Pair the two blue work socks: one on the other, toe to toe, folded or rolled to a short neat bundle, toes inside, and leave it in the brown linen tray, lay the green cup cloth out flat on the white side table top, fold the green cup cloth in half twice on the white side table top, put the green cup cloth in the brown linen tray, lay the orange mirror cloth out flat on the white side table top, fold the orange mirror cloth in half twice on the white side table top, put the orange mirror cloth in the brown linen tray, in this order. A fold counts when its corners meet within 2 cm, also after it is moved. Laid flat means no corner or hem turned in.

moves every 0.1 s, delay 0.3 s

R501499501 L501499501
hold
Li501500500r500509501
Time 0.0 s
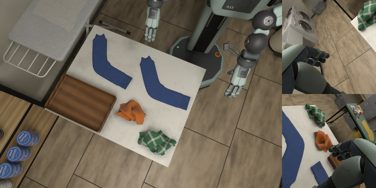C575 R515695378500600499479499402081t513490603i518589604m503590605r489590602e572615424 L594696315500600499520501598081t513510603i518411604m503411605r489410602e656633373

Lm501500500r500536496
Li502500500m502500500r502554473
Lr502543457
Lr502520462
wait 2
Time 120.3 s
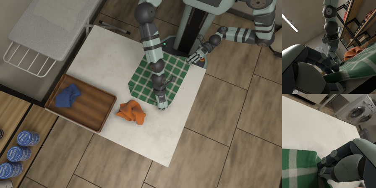C575 R531762305500600497523497403000t513533606i521540605m506545607r492534556e505676386 L571764372431557454530579553019t513484605i521455606m505450605r492466556e669735393

Ri496492496 L500496501m500506500
Rr500500498 L500497501
Ri498491496r500500498 Lm500505500
Rr500500498 L499499500t500491499i500499501m500502499r500500499
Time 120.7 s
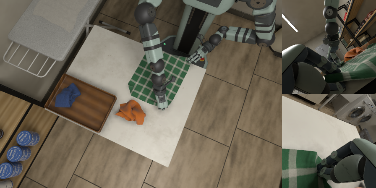C575 R531762305500600497523497403000t512532605i518537604m505543607r492534553e505676385 L571762372431557454530579553012t513484605i520462604m505456606r492466556e669735392

Rr500500498 Lt501483496i499502499m500505496r500500498
Ri498491495r500500498 Lt502476494i497507497m499508495r500500497
Rt503525489r500500498 Lt502480493i497508496m499508495
Rr500501498 Li497508496r500500498
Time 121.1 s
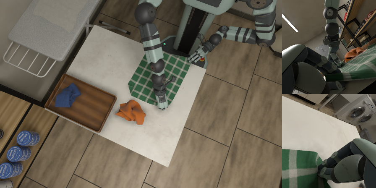C575 R531762305500600497523497403000t512532605i517537604m505543607r492534550e505676385 L571762372431557454530579553002t513476604i519462604m505461604r492466555e669735392

Ri497493497 Lt501482494i497509496m499508497r500500498
Lm499508496r500500498
Rr500501499 Lt501481494m499509496r500500498
Ri498491495 Lt502480493m499509495r500500498
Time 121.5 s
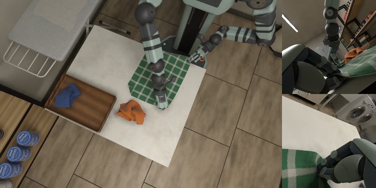C575 R531763305500600497523497403000t512533605i519536603m505543607r492535548e505676385 L571762372431557454530579553000t514472603i520462604m505463604r492466552e669735392

Lr500500498
Lt502480492r500499498
Rr500501500 Lr500499498
hold
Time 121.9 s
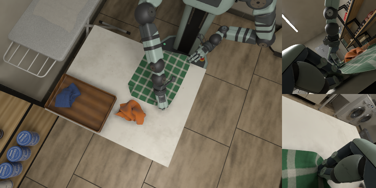C575 R531763305500600497523497403000t512533605i518537604m505543607r492536547e505676385 L571762372431557454530579553000t513472604i520463604m505463605r492466550e669735392

Lr500499499
Lr500499499
hold
hold
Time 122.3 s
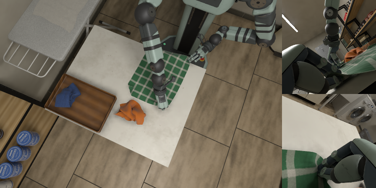C575 R531763305500600497523497403000t512533605i518537604m505543607r492536547e505676385 L571762372431557454530579553000t513472604i520463604m505463605r492465548e669735392

R499501503 L500498501
R499499503 L500496501
R499496502 L500495501
R500493502 L499494501
R501486504 L498489499e503498499
R502480507 L498484496e504497497
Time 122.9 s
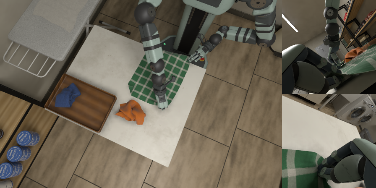C575 R531762305500600497523497403000t512533605i518537604m505543607r492537547e504675386 L571761372431557455530579554000t513472604i520463604m505464604r491464547e670734392

R503477508 L498483494500500500500
R503480507 L497486495
R501488504 L498491497
R500495502
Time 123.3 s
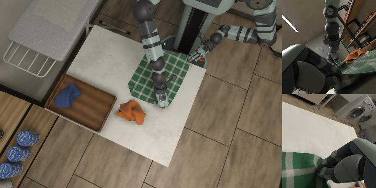C575 R531756307500600497523497403000t512533605i518537604m505543607r492537547e502669387 L570756371431557455530579554000t513472604i520463604m505464604r491464547e671733391

hold
hold
hold
hold
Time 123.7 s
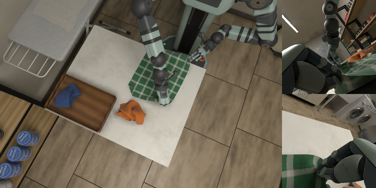C575 R532752308500600497523497403000t512533605i518537604m505543607r492537547e501666387 L570753369431557455530579554000t513472604i520463604m505464604r491464547e671733390

hold
R501500500 L500499502
hold
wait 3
R498495505500500499500 L499496499499502501500
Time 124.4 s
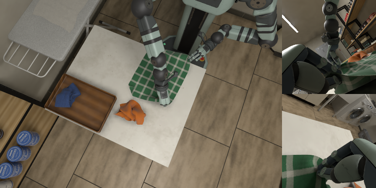C575 R532752308500600497523497403000t512533605i518537604m505543607r492537547e502666387 L570753370431557455530579554000t513472604i520463604m505464604r491464547e671733390

R496490509501501499500 L498491497498504502500
R493485512502502499500 L497486495497505503500
R492482515503503498500 L497483494496506503500
R492480517503503498500 L497481493497508503500
R491479518503503498500 L496479492498509503500
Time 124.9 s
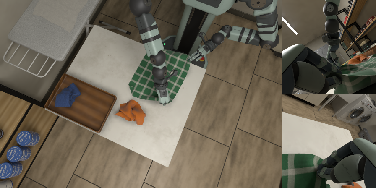C575 R531749311501600499522498402000t512533605i518537604m505543607r492537547e499663389 L569750368428554457530581550000t513472604i520463604m505464604r491464547e672731387

R489477521503503498500 L496476491498510503500
R487472525504504497500 L495472490498512502500
R485468529505505497500e480478523 L495469489499514502500e513469477
R484465531506506496500 L494466488499516502500e513465478
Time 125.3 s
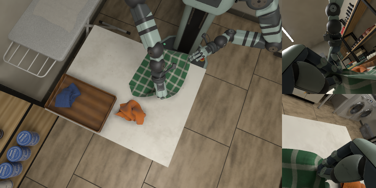C575 R527741318504600503518502402000t512533605i518537604m505543607r492537547e493655395 L567741365421550464533584544000t513472604i520464604m505464604r491464547e675724379

R484465532506506496500 L494466488500516501500e512463478
R484466532506506496500 L494465488501517500500e510463480
R484467533506506496500 L495466489502517498500
R483468533506506496500 L495467491502517496500
